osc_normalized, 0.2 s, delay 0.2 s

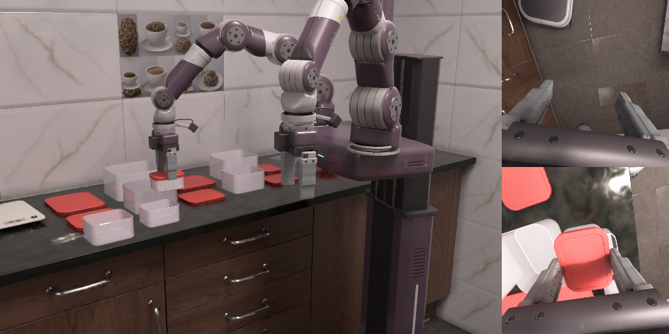R 525 -207 990, -2 -1 -100, -23 97 0, 70. L 336 366 1094, 0 0 -100, 0 100 0, 94. Base. Camera 737 1359 1411, -28 -93 -25, -96 29 0

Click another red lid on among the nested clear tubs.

[0.045, 0.053, -0.060, -0.002, 0.001, 0.031, -0.27, 0.000, 0.000, 0.000, 0.000, 0.000, 0.000, -1.00, 0.000, 0.000, 0.000]
